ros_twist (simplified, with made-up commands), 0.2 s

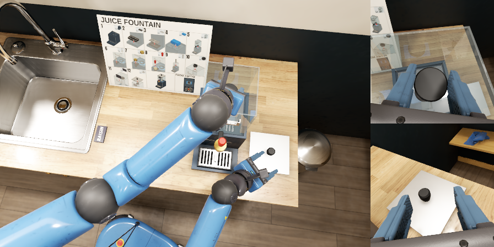R 711 -298 117, 75 -43 -50, -50 -87 0, 64. L 793 -86 352, 68 -1 -73, 0 -100 1, 48. Base. Camera 463 -135 992, 27 17 -95, 47 -88 -2

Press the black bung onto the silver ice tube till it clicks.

right_twist: {linear: {x: 0.000, y: 0.000, z: 0.000}, angular: {x: 0.00, y: 0.00, z: 0.00}}
right_gripper: {position: 0.064}
left_twist: {linear: {x: 0.000, y: 0.000, z: 0.000}, angular: {x: 0.00, y: 0.00, z: 0.00}}
left_gripper: {position: 0.061}
cmd_vel: {linear: {x: 0.000, y: 0.000}, angular: {z: 0.00}}
